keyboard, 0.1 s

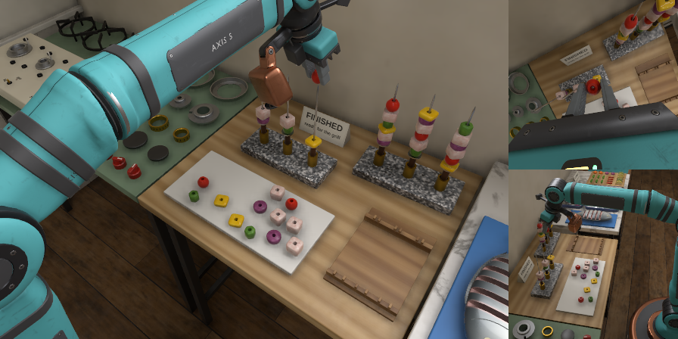R 103 450 682, 28 93 24, 65 0 -76, 27. Camera 737, -4 73 69, 100 6 0

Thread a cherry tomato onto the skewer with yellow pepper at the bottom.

> f7 x1
